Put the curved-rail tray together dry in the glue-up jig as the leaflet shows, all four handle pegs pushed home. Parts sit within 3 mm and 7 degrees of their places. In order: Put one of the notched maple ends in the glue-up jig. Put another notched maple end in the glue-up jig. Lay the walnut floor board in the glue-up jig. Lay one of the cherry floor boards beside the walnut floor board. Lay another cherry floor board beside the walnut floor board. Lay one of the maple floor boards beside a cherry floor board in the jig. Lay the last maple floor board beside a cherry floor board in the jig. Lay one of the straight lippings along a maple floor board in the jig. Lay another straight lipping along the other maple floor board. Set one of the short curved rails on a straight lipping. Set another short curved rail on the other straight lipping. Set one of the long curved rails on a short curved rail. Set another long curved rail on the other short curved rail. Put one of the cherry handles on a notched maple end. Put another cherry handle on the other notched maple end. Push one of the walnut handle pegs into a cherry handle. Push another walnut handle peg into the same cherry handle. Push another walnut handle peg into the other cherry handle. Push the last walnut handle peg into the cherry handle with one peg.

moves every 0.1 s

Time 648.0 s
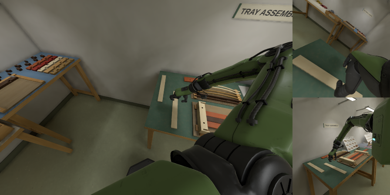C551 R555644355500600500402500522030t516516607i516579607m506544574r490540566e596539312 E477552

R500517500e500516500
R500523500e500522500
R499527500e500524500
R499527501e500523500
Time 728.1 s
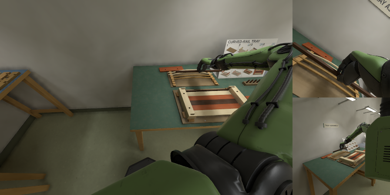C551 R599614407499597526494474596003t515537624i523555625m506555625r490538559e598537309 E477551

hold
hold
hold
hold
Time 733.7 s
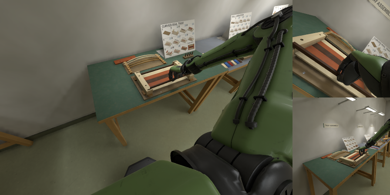C551 R546621389498599511455489589003t515537624i523555625m506555625r490538559e582523318 E477552

hold
R500500499500499500500
R500500498
R500500498500499500500
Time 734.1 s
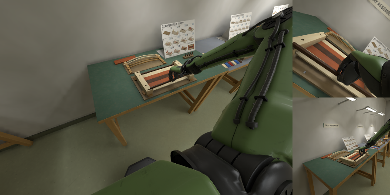C551 R546621389498599511454489588003t515537624i523555625m506555625r490538559e583523318 E477552

hold
R500500499
R500501499500499500500
hold
hold
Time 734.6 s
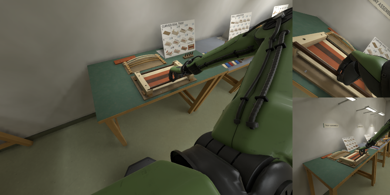C551 R546621388498599511453489588003t515537624i523555625m506555625r490538559e583523317 E477552

R499500501500500500500
R499500501500501499500
hold
R500500500500500500500
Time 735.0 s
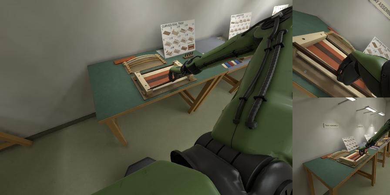C551 R546621388499599511454490588003t515537624i523555625m506555625r490538559e583523318 E477552

hold
hold
R499500500
R499502500
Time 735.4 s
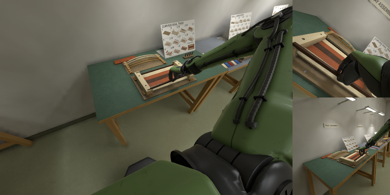C551 R546621389499599511454490588003t515537624i523555625m506555625r490538559e582523318 E477552

R499506500e500506500
R500506500e500507500
R500503500
hold
hold
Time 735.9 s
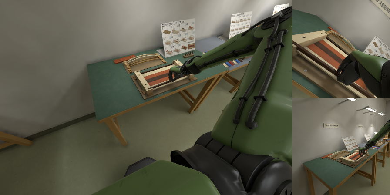C551 R546621389499599511454490588003t515537624i523555625m506555625r490538559e582523318 E477552

R500499499
R500499500500500501500
R500499500
R500500500500501500500
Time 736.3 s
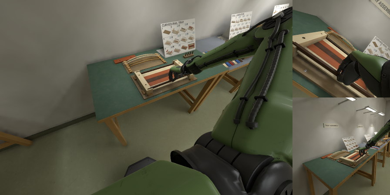C551 R546621388498599511454489588003t515537624i523555625m506555625r490538559e583523317 E477552

R500501499
R500502498
R501502498500501500500
hold
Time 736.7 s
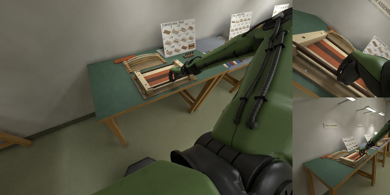C551 R546621388498599511455489589003t515537624i523555625m506555625r490538559e583523317 E477552

R501501498500501501500
R501501498
R501502498
hold
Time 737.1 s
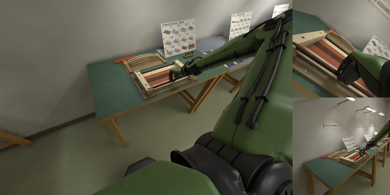C551 R546622388498599512456489589003t515538624i524556625m506556626r490538559e584524317 E477552

R499502499500500499500
R499501499500499499500
hold
hold
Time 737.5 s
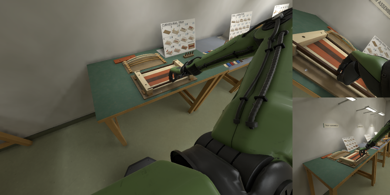C551 R546622388498599512455489589003t515537624i523556625m506556626r490538559e583524317 E477552

R499501500498499500500
R499501501497499500500
hold
hold
